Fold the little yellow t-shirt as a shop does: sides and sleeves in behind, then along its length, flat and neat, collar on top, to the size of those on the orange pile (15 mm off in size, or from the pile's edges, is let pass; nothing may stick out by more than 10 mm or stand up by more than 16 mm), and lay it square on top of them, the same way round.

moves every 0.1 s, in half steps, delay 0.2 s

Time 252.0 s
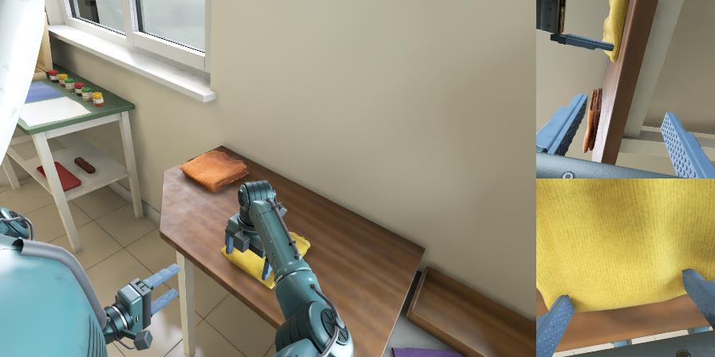C534 R502651377500600500580500439107e525602305 L461654363559512580493599491074e372627363

R449504508
R450506507499498501500
R453506507
R454504509
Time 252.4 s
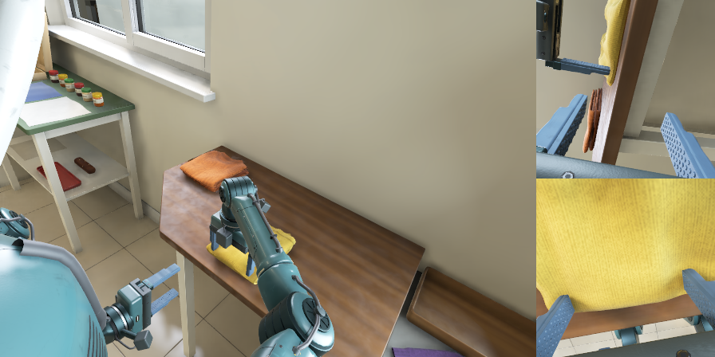C534 R492651379500600500580500440107e519602309 L461654363559512580493599491074e372627363

R456504507
R457506506501498501500
R461506505
R464506505
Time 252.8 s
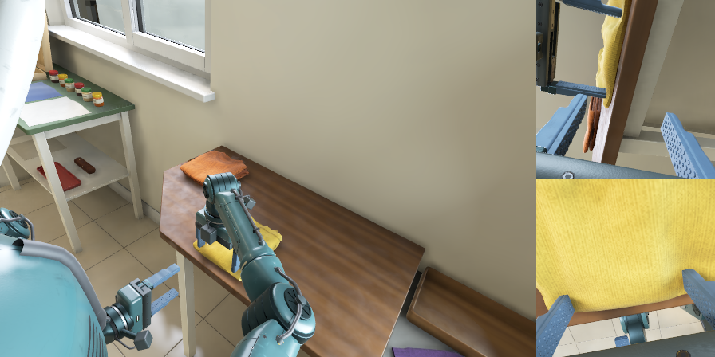C534 R484651381500600500581500441107e513602312 L461654363559512580493599491074e372627363

R468506507
R471504507
R479504503
hold
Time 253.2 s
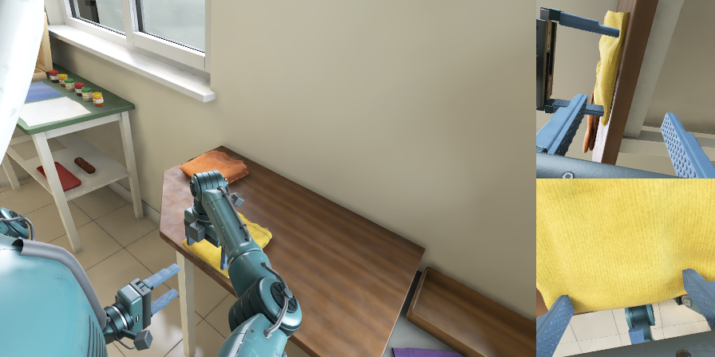C534 R478651382500600500581500441107e508601314 L461654363559512580493599491074e372627363

hold
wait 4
R499492501499498501500
R497478503
R500466506
